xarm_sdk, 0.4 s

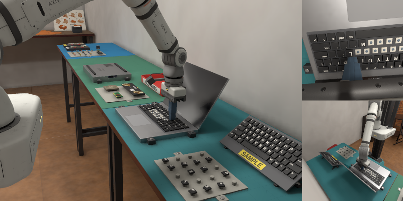R 602 330 835, 0 -1 -100, -15 99 -1, 0. Base. Camera 275 -680 1256, 22 92 -32, 97 -23 1
arm.set_servo_cartesian([602.0, 329.6, 835.0, -179.7, -0.3, -171.6])
arm.set_gripper_position(0)
base.move(0.0, 0.0, 0.0)

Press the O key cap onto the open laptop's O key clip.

arm.set_servo_cartesian([601.9, 327.1, 829.7, -179.7, -0.2, -171.6])
arm.set_gripper_position(24)
base.move(0.2, 0.0, 0.0)
